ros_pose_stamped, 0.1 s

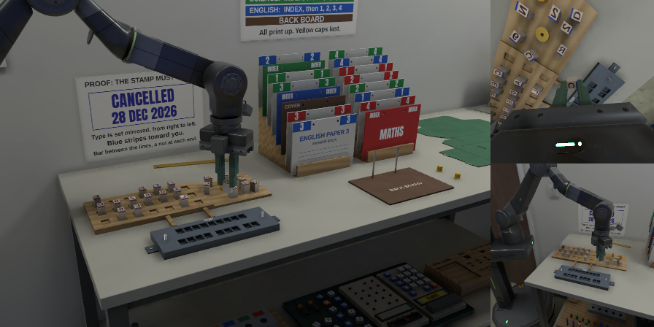R 606 -348 929, 0 0 -100, 27 -96 0, 19. Base. Camera -112 -1001 1343, 72 60 -36, 64 -77 0
pose: {position: {x: 0.6061, y: -0.3481, z: 0.9289}, orientation: {x: -0.991, y: -0.136, z: 0.002, w: 0.000}}
gripper: {position: 0.0188}
base: {forward: 0.0000, left: 0.0000, turn_left: 0.000}

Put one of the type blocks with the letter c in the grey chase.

pose: {position: {x: 0.5966, y: -0.3769, z: 0.9267}, orientation: {x: -1.000, y: 0.030, z: 0.002, w: 0.001}}
gripper: {position: 0.0000}
